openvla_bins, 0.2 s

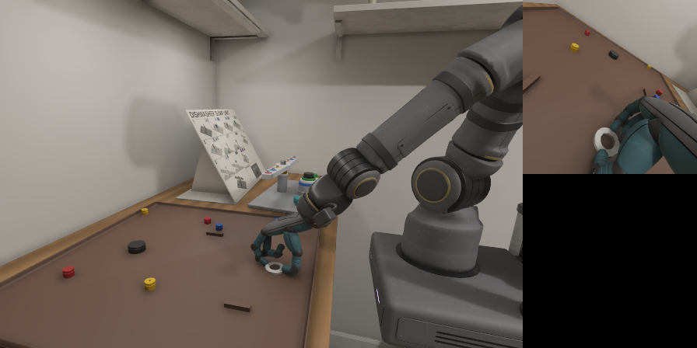R 22 169 508, -13 99 6, -84 -15 52, 17, tips 14 18 91, 14 59 92, 5 37 59. Base. Camera 283, 3 -97 -23

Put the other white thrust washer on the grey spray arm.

128 128 128 128 128 128 8 128 128 128 128 128 128 128 128 127 128 128 128
